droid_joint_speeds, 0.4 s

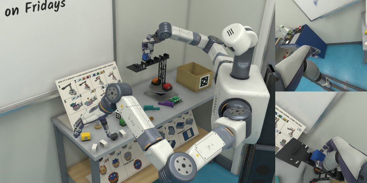R joints 98 83 -77 109 58 -89 60, 511 -511 331, 10 -8 -99, 77 -63 12, 15, tips 15 26 124, 15 68 125, 7 45 63, -10 43 56, -22 41 51. L joints 81 55 -53 99 66 -91 36, 599 309 332, 0 0 -100, -100 0 0, 96, tips 15 12 123, 21 -106 124, 4 -106 125, -13 -107 122, -28 -104 102. Torso joints 626. Base. Camera 287 1218 1039, 14 -86 -48, -99 -16 1

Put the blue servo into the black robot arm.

[-0.04, 0.01, -0.02, 0.03, 0.00, 0.02, 0.03, 1.00, 0.000, 0.000, 0.000, 0.000, 0.000, 0.000, 0.000, 0.000, 0.000, 0.000, 0.000, 0.000, 0.000, 0.000, 0.000, 0.00, 0.00, 0.00, 0.00, 0.00, 0.00, 0.00, 0.00, 0.000, 0.000, 0.000, 0.000, 0.000, 0.000, 0.000, 0.000, 0.000, 0.000, 0.000, 0.000, 0.000, 0.000, 0.000, 0.000, 0.000, 0.000, 0.000]
